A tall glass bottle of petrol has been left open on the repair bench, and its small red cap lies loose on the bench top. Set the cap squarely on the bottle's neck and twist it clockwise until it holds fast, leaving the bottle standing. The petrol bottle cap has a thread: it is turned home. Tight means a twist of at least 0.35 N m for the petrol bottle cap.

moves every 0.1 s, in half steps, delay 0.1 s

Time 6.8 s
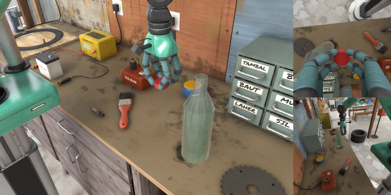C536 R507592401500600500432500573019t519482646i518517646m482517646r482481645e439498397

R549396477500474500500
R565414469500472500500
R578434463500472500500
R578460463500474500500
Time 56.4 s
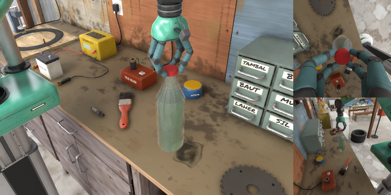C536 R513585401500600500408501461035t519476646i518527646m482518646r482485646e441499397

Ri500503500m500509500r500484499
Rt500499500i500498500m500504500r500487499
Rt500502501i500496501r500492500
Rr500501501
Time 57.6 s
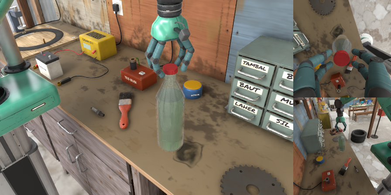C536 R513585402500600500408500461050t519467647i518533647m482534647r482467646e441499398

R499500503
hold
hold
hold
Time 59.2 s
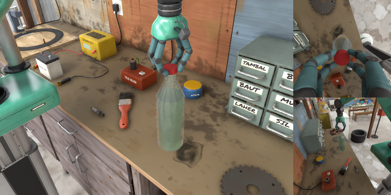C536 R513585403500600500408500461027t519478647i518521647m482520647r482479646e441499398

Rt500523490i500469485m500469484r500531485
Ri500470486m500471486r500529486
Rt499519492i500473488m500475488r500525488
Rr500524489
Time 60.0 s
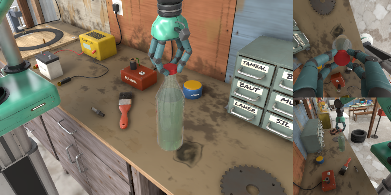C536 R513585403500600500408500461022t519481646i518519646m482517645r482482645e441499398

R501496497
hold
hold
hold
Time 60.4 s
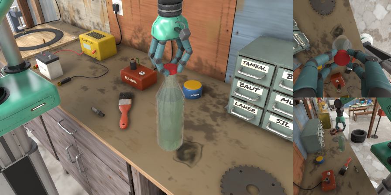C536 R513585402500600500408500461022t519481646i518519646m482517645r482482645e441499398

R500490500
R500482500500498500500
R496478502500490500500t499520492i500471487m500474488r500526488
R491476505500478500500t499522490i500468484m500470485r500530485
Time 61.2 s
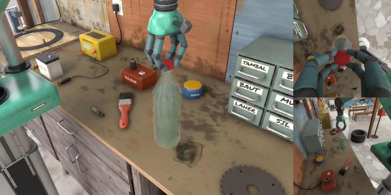C536 R510582404500600500420500440021t520482646i518519646m482516646r482482645e438497398

R472492512500458500500
R472492512500458500500
R472494512500460500500
R472494512500460500500
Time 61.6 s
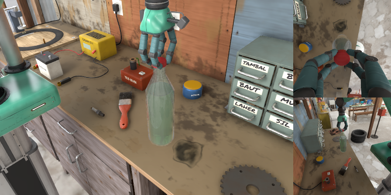C536 R504581407500600500444500417021t520482646i518519646m482516646r482482645e433493400

R477494512500460500500
R482494509500460500500
R487496505500464500500
R492496502500470500500
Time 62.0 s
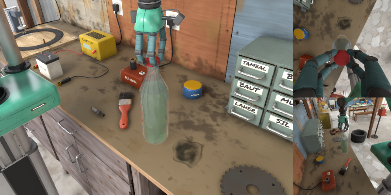C536 R500582409500600500465500406021t520482646i518519646m482516646r482482645e430492400

R496494500500482500500
hold
R498494501
hold
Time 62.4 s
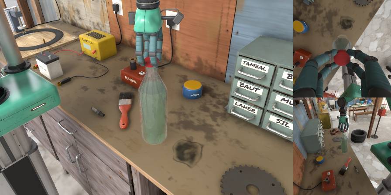C536 R500582409499600500476500403021t520482646i518519646m482516646r482482645e430491400

hold
Ri501463479m501466480r501534481
Ri501463479m501466480r501534481
Ri501463479m501466480r501534481
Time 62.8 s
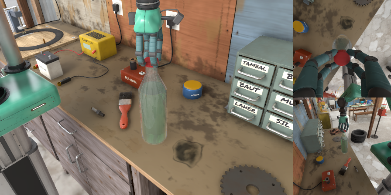C536 R500582409499600500476500403021t520482646i518519646m482516646r482482645e430491400

Ri501463479m501466480r501534481
Ri501463479m501466480r501534481
Ri501463479m501466480r501534481
Ri501463479m501466480r501534481
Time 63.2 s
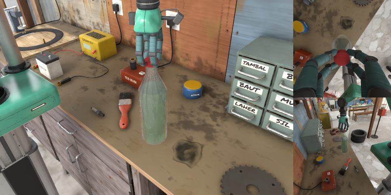C536 R500582409499600500476500403021t520482646i518519646m482516646r482482645e430491400

Ri501463480m501466481r501534481
R498498501i501463480m502466481r502534481
R498506501i502463480m502466481r502534481
R497512499i502463480m502466481r502534481
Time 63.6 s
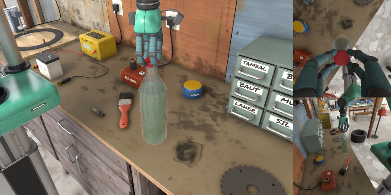C536 R500583409500600500476500403021t520482646i518519646m482516646r482482645e430491400

R497514499i502463480m502466481r502534481
R496516497i502463480m502466481r502534481
R496522497i502463480m502466481r502534481
R497534499i502463479m502466480r502534481
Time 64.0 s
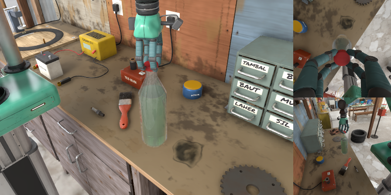C536 R499585409500600500476500403021t520482645i518519645m482516645r482482645e431492401

R502544499501502502500t498525488i502463480m502467481r502534482
R504550498499510503500i500464481m500466481r500534482
R503550496500522504500
R504550498500524504500
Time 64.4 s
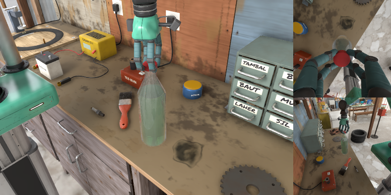C536 R499586409502600500472501404021t520482645i518518645m482515644r482483644e431492400

hold
R504548494498506505500
hold
hold
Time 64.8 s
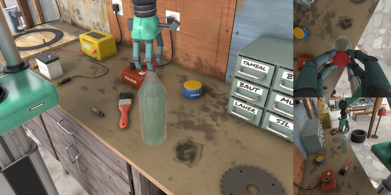C536 R499586409503600501464502407021t520481645i518518644m482515643r482482644e431492400

R501548493499514507500
R502548495499526507500
R501548493499522507500
hold
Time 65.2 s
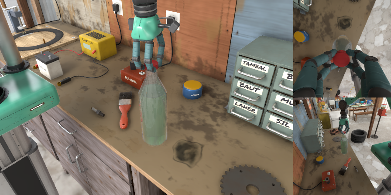C536 R499586409503600501455502411021t519480645i518517644m482515643r482482644e431492400

R499548494
R499548494497504508500
hold
hold
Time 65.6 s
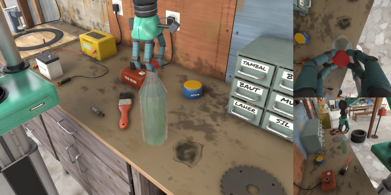C536 R499586409503600501453502412021t519480645i518517644m482515643r482482644e431492400

R499548494498516505500
R499548494498528505500
R497548495497524508500
hold
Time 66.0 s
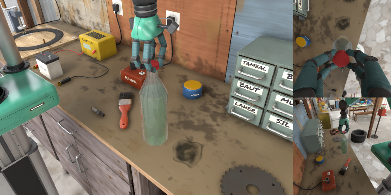C536 R500586409504600501445503416021t519480645i518517644m482515643r482482644e430492400

R495548496
R495548496499506507500
hold
hold
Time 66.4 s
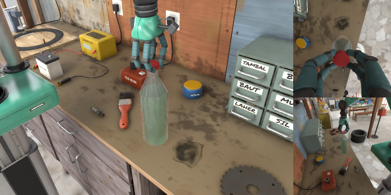C536 R500586409503600501444503417021t519480645i518517644m482515643r482483644e431492400

R495532496
R495514496
R495498496
R494484496
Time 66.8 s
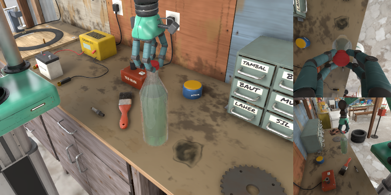C536 R500586409502600501444501417021t519480645i518518644m482515644r482482644e430492400

R495474498
R500466500
R507470496t499526488i500463480m500466480r500535481
R515480490
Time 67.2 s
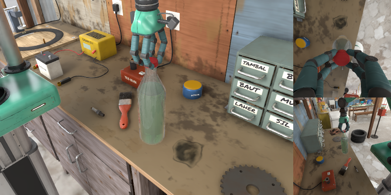C536 R499582408500600500442500418022t520481646i518519645m482515645r482483645e429491400

R532490479
R545492470
R560494463
R569494458
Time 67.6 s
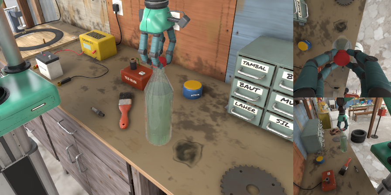C536 R506580404499600500442500419021t520482646i518519645m482515645r482483645e434494399

R571496455
R569494456
R566494457
R560496463
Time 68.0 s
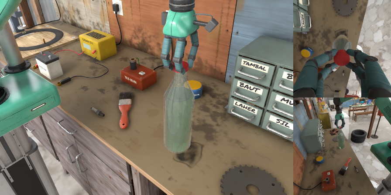C536 R521580395499600500442500419021t520482645i518519645m482515645r482483645e445503395

R550500470
R539500476
R525500483
R515500490
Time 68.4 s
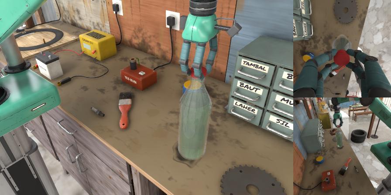C536 R531582389499600500442500419021t520482645i518519645m482515645r482483645e454514392

hold
hold
hold
hold
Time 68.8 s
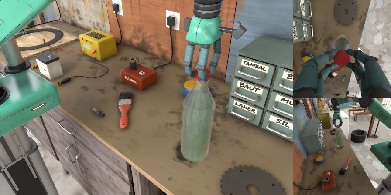C536 R532582388500600500442500419021t520482645i518519645m482515645r482483645e457517391

hold
hold
hold
hold
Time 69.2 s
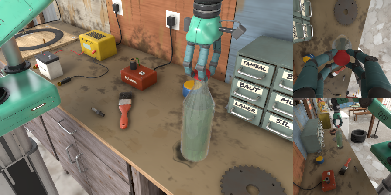C536 R532582388500600500442500419021t520482645i518519645m482515645r482483645e457517391

hold
Rt498524488i501463478m501465479r501534480
hold
hold
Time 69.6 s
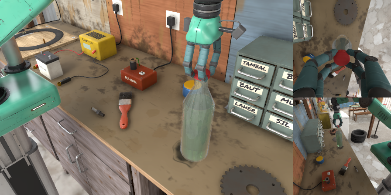C536 R532582388500600500442500419021t520481645i518519645m482515645r482483645e457516391

hold
R497500499i501463479m501466479r501535480
R498506501
R496510502
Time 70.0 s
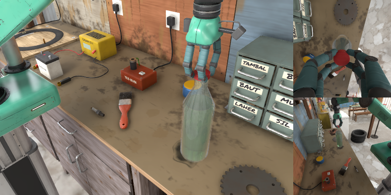C536 R532583388500600500442500419021t520481645i518519645m482515645r482483645e456516391

R495512503t499519492i501471486m501473486r501527487
R492508502t499507498i500489497m500490497r500510497
Rt500499500i500501500m500501500r500499500
Rt500497500i500503500m500503500r500497500
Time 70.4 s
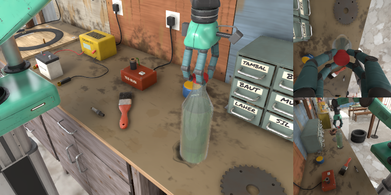C536 R531585389500600500442500419023t520481646i518520646m482516646r482482646e456516391

R500502500t500496500i500504500m500504500r500496500
Rt499493500i500506500m500509500r500493500
Rt498492501i500507501m500511501r500492501
R500500500t498496501i500504501
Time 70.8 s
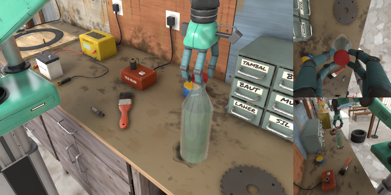C536 R531585389500600500442500419034t520474646i518525646m482523646r482476646e456515391

Rt499495500i500506500m500507500r500493500
Rt500497500i500504500m500504500r500496500
R500498500
hold
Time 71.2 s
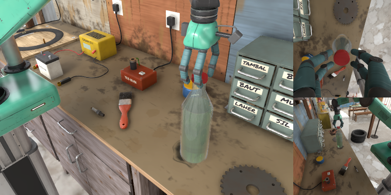C536 R531585389500600500442500419046t518469647i518531647m482531646r482469646e456515391

R500498500t500494500i500506500m500506500r500494500
R500488500t500488500i500512500m500512500r500488500
R497472499
R493448499
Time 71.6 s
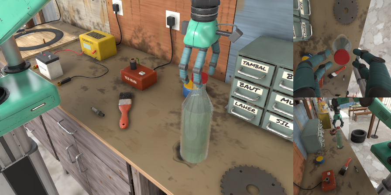C536 R531584389500600500442500419061t519461647i518538647m482538646r482462647e456515391

R485428501t500498500
R462428501
R438440502
R423452503
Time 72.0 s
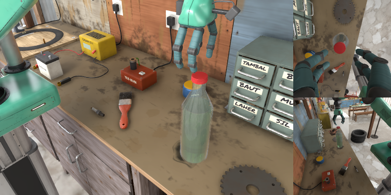C536 R526571389500600500442500419070t519457647i518543647m482543646r482457646e452510391

R421458504
R441470503
R462480501
R482492500
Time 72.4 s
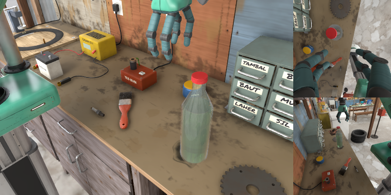C536 R512563389500600500442500419070t519457647i518543647m482543646r482457646e437496392

hold
hold
hold
hold
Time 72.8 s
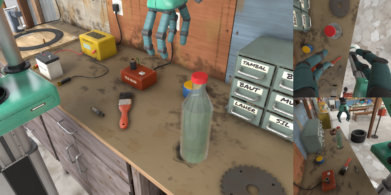C536 R511563389500600500442500419070t519457647i518543647m482543646r482457646e435495392

hold
R503500501
hold
hold
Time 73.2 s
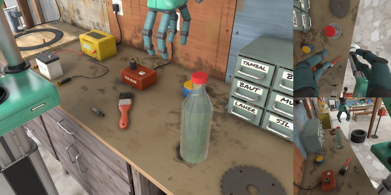C536 R511563389500600500442500419070t519457647i518543647m482543646r482457646e436495392

hold
hold
hold
R502500499
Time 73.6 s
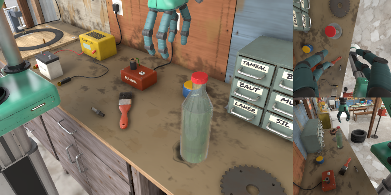C536 R511563389500600500442500419070t519457647i518543647m482543646r482457646e436495392

hold
hold
hold
hold
